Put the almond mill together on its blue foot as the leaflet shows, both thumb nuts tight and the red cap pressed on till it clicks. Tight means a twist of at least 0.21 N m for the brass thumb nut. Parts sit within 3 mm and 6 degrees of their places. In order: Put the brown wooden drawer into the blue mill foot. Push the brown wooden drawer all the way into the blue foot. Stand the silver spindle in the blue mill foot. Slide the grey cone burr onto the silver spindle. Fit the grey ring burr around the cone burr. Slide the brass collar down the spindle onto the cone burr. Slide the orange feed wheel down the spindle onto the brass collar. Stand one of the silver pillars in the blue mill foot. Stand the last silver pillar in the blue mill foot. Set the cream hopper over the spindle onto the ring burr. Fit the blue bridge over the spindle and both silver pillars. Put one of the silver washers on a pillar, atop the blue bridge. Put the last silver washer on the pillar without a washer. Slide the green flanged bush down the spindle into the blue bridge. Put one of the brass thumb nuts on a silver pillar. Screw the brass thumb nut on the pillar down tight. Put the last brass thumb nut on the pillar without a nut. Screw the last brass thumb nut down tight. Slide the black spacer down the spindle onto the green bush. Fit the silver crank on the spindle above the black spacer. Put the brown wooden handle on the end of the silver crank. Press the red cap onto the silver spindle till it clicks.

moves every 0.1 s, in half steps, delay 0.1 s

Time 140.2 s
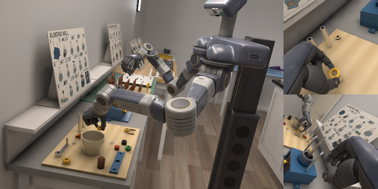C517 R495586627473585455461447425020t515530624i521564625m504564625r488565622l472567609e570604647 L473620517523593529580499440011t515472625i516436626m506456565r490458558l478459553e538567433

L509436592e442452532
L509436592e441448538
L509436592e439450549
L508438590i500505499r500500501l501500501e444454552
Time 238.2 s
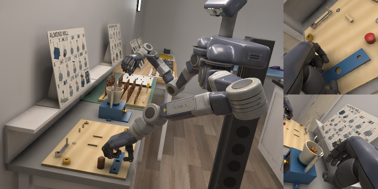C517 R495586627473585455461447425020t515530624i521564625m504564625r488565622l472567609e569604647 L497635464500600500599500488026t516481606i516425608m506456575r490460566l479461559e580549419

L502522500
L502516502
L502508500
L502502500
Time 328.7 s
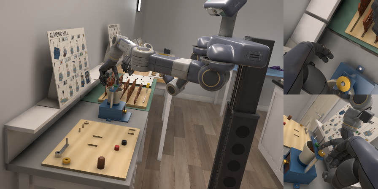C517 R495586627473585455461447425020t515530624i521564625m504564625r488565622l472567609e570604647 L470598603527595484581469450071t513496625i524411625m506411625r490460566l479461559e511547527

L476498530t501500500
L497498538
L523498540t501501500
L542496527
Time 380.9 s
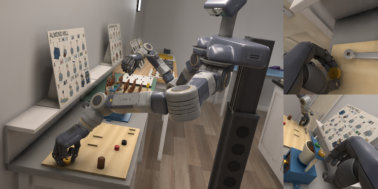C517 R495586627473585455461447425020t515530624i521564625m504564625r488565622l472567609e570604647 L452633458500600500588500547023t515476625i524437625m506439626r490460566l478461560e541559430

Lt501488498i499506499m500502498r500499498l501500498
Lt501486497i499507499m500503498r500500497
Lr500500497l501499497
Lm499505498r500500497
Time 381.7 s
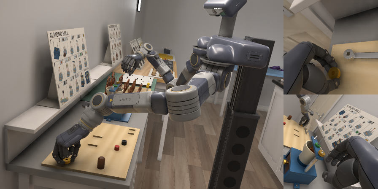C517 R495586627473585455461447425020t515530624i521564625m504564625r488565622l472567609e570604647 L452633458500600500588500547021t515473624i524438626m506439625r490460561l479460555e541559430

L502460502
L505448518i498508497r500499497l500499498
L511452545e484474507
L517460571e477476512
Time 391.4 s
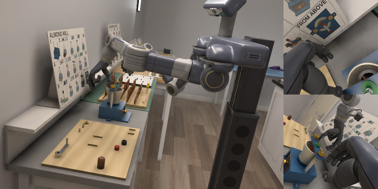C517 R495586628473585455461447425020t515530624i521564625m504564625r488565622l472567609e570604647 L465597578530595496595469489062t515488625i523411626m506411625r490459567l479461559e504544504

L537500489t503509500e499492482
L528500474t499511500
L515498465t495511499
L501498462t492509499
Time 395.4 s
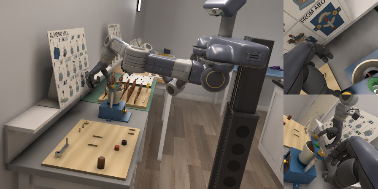C517 R495586628473585455461447425020t515530624i521564625m504564625r488565622l472567609e570604647 L463598575531595496594469489068t507494623i523411626m506411625r490459567l479461559e504544502

L530498522t509501501
L537502507t509505501
L541502489t507510501
L542502471t504515500
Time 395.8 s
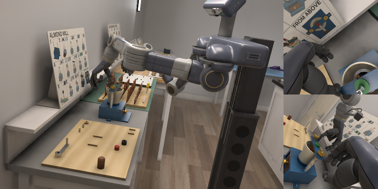C517 R495586628473585455461447425020t515530624i521564625m504564625r488565622l472567609e570604647 L467598579530595496595470489058t518484624i523411626m506411625r490459567l479461559e504543502

L533500460t498515500
L518498467t494511499
Lt495504500
L502500498t496497500
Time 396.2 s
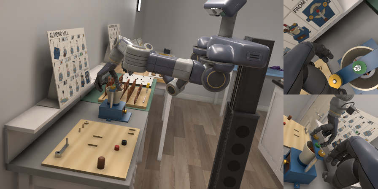C517 R496586627473585455461447425020t515530624i521564625m504564625r488565622l472567609e570604647 L473598573530595496595470489075t518500624i523411626m506411625r490459567l479461559e504543496

Lt498495500
hold
hold
L487498487
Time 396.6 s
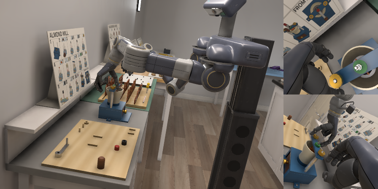C517 R495586628473585455461447425020t515530624i521564625m504564625r488565622l472567609e570604647 L473598574530595496595469489071t515496624i523411626m506411625r490459567l479461559e504543496

L471500482502500500500
L467500486
L470500494e501496508
L472500506t501494501
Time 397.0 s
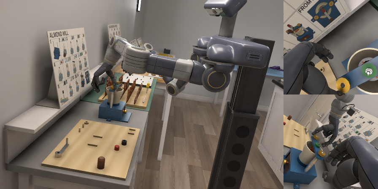C517 R495586627473585455461447425020t515530624i521564625m504564625r488565622l472567609e570604647 L468598571531595497594469489075t513501624i523411626m506411625r490459567l479461559e504544495

L479498516t503493501
L490498527t504494501
L502498532
L518498531t507498501
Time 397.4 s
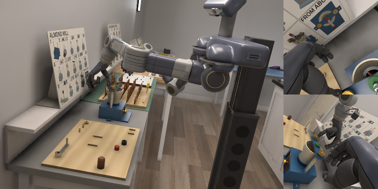C517 R495586627473585455461447425020t515530624i521564625m504564625r488565622l472567609e570604647 L463598575531595497594469489068t510493624i523411626m506411625r490459567l479461559e504544501

L530500524t508502500
L537500507t505505500
L539500491t504510500
L530500474t500512500
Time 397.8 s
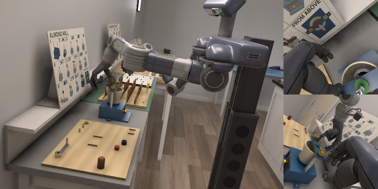C517 R495586628473585455461447425020t515530624i521564625m504564625r488565622l472567609e570604647 L468598579530595497595469489061t521487625i523411626m506411625r490459567l479461559e504544501

L517498465t495512499
L501498464t493509499e500492472
L486500467t492504499e499496484
L476500480t491498500e500504494
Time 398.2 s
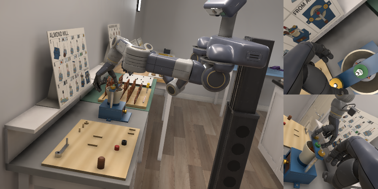C517 R496586628473585455461447425020t515530624i521564625m504564625r488565622l472567609e570604647 L471598574530595497595470489076t521502624i523411626m506411625r490459567l479461559e504543496

L471500490t491495500e500502504
L472500504t495493500
L479498516t499493500
L490498525t502494500
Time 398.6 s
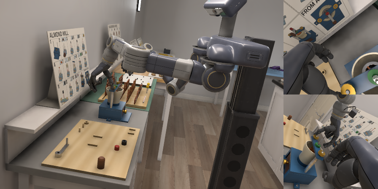C517 R495586627473585455461447425020t515530624i521564625m504564625r488565622l472567609e570604647 L464598572531595497594469489073t510499623i523411626m506411625r490459567l479461559e504543498

L502498530t504496501
L516498529t507497501
L530500524t511500501
L541502511500500500500t512505501
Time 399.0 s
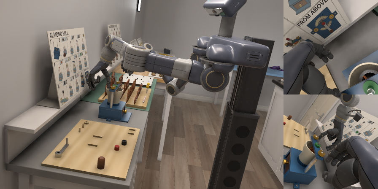C517 R495586627473585455461447425020t515530624i521564625m504564625r488565622l472567609e570604647 L464598578531595497595469489062t508488624i523411626m506411625r490459567l479461559e504544503

L542502493t509510501
L534502475t505516501
L519500463t498515500
L501498460t495509499e500496468
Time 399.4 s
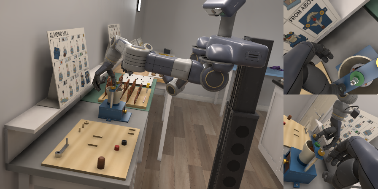C517 R496586628473585455461447425020t515530624i521564625m504564625r488565622l472567609e570604647 L471598577531595497594469489070t524495625i523411626m506411625r490459567l479461559e504544498

L487500463t494504499e500496474
L476500476t494499500e501500486
L471500488t495496500
L466498502t497495500
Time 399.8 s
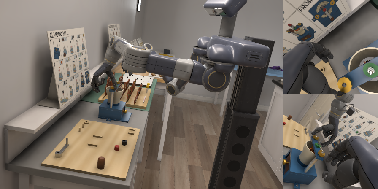C517 R495586627473585455461447425020t515530624i521564625m504564625r488565622l472567609e570604647 L467598571531595497594469489077t516503624i523411626m506411625r490459567l479461559e504543495

L465498517t498495500
L481498535t500496500
L503498548t501497501
L529498540
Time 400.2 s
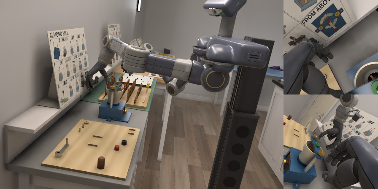C517 R495586628473585455461447425020t515530624i521564625m504564625r488565622l472567609e570604647 L461598577531595496594469489071t514497624i523411626m506411625r490459567l479461559e504544504

L544498521e502494504
L544498495e499492482
L536498475e498496466
L529500462e497500458
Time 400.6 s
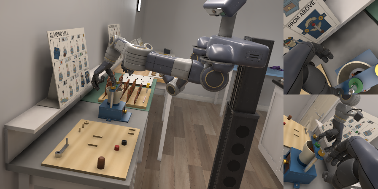C517 R495586628473585455461447425020t515530624i521564625m504564625r488565622l472567609e570604647 L470598580530595497595470489070t516495625i523411626m506411625r490459567l479461559e504543501

L521500458t498501499e497502460
L512500471t497500499e500500472
hold
hold
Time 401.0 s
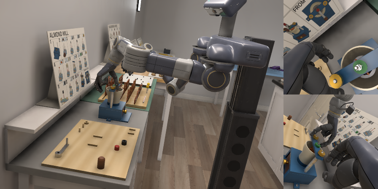C517 R495586627473585455461447425020t515530624i521564625m504564625r488565622l472567609e570604647 L473598574530595497595470489070t515496624i523411626m506411625r490459567l479461559e504543495

hold
hold
hold
L510494495501476512500t500494501i500502500m500504500
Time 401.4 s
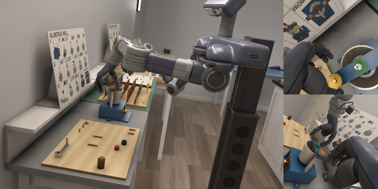C517 R495586628473585455461447425020t515530624i521564625m504564625r488565622l472567609e570604647 L473598574531595497594469489071t515496624i523411626m506411625r490459567l479461559e504543496

L516490495500450522500t500486501i500510500m500512500
L522486498496434528500t500487500m500512500
L526486500492428533500t500490500i500510500m500511500e508474560
L522488500490436529500t500498500m500505500e511478567
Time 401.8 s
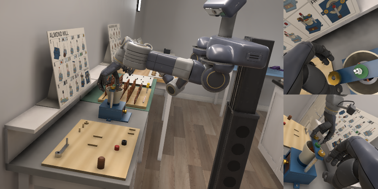C517 R495586627473585455461447425020t515530624i521564625m504564625r488565622l472567609e570604647 L476596574514599504595486527048t515484625i523420626m506422625r490459567l479461559e505538502

L516490501489450521500t500498500i500505500m500503500
L510496497493472511500t500500499i500502500
Lt501494499i500504499m500504499r500500498l500500499
L502500496500498500500t500498500m500501500r500500499l500501500
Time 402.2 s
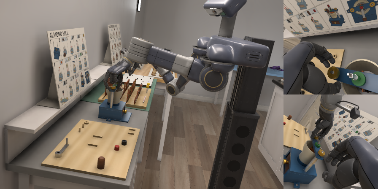C517 R495586628473585455461447425020t515530624i521564625m504564625r488565622l472567609e570604647 L478595574500600500584500555041t515481624i523425626m506427625r490459566l479461559e506537511

L502498498t500493499i500505499m500503499r500500498l500500499
Lt500501500i501500500m500499500r500500501l500500501
hold
Lt500503501m500498501
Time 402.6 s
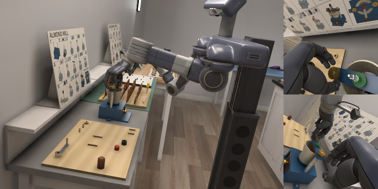C517 R495586628473585455461447425020t515530624i521564625m504564625r488565622l472567609e570604647 L478595574500600500583500555034t515477624i524429625m506429625r490459566l479461559e506537511

Lt500497500i500504500m500504500
Lt500496500
Lt500495500i499504500m500505500
Lt500496500i500504500m500504500
